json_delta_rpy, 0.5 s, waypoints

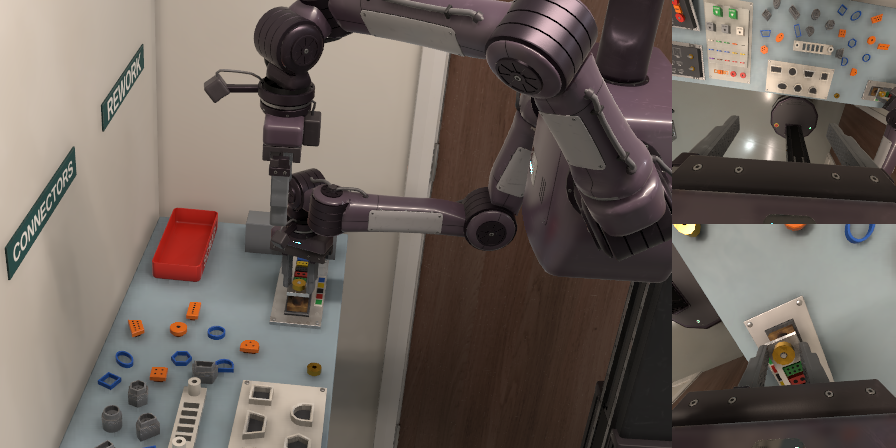R 480 -306 71, 0 0 -100, 93 -37 0, 38. L 508 155 522, 0 0 -100, 0 -100 0, 110. Base. Camera 470 1276 1138, -3 -86 -51, -100 -1 7

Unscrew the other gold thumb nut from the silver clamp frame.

{"right": {"position": {"x": 0.0, "y": 0.0, "z": 0.1}, "rotation": {"roll": 0.1, "pitch": 0.0, "yaw": -59.3}}, "left": {"position": {"x": -0.3, "y": 0.3, "z": 0.1}, "rotation": {"roll": 0.2, "pitch": 0.1, "yaw": 0.0}}, "base": {"forward": -0.1, "left": 0.0, "turn_left": 0.0}}
